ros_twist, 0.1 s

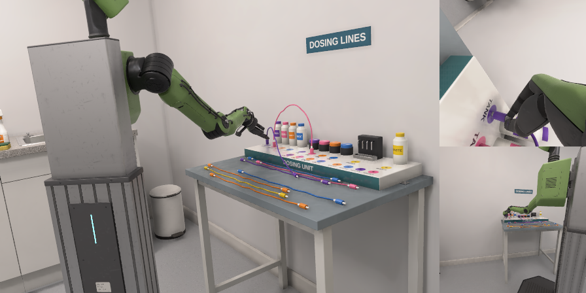R 717 -475 887, 26 -74 -62, 94 35 -3, 0, tips 15 36 124, 16 53 126, 6 43 73, -10 40 65. Base. Camera -1098 -558 1220, 97 17 -19, 15 -98 -9

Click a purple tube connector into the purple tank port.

twist: {linear: {x: -0.007, y: -0.008, z: -0.021}, angular: {x: 0.00, y: 0.00, z: 0.00}}
gripper: {position: 0.000}
thumb: {thumb_x: 0.000, thumb_y: 0.000, thumb_z: 0.000}
index: {index_x: 0.000, index_y: 0.000, index_z: 0.000}
middle: {middle_x: 0.000, middle_y: 0.001, middle_z: -0.012}
ring: {ring_x: 0.000, ring_y: 0.001, ring_z: -0.016}
cmd_vel: {linear: {x: 0.000, y: 0.000}, angular: {z: 0.00}}
